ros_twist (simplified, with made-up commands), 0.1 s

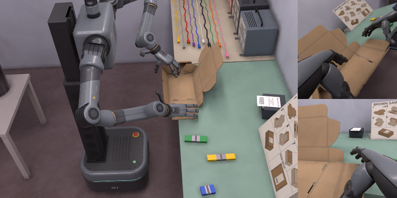R 461 -210 838, 14 64 -76, 99 -14 6, 96, tips 16 -36 107, 32 128 107, 6 130 109, -20 130 105. L 390 8 908, 3 -11 -99, -93 36 -7, 96, tips 17 17 119, 29 -108 123, 6 -112 122, -18 -112 119. Base. Camera 406 -1508 2181, -6 72 -69, 100 1 -7

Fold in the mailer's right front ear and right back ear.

right_twist: {linear: {x: 0.000, y: 0.000, z: 0.000}, angular: {x: 0.00, y: 0.00, z: 0.00}}
right_gripper: {position: 0.096}
right_thumb: {thumb_x: 0.000, thumb_y: 0.000, thumb_z: 0.000}
right_index: {index_x: 0.000, index_y: 0.000, index_z: 0.000}
right_middle: {middle_x: 0.000, middle_y: 0.000, middle_z: 0.000}
right_ring: {ring_x: 0.000, ring_y: 0.000, ring_z: 0.000}
left_twist: {linear: {x: -0.009, y: -0.050, z: 0.000}, angular: {x: -0.06, y: 0.04, z: 0.75}}
left_gripper: {position: 0.096}
left_thumb: {thumb_x: 0.000, thumb_y: 0.000, thumb_z: 0.000}
left_index: {index_x: 0.000, index_y: 0.000, index_z: 0.000}
left_middle: {middle_x: 0.000, middle_y: 0.000, middle_z: 0.000}
left_ring: {ring_x: 0.000, ring_y: 0.000, ring_z: 0.000}
cmd_vel: {linear: {x: 0.000, y: 0.000}, angular: {z: 0.00}}
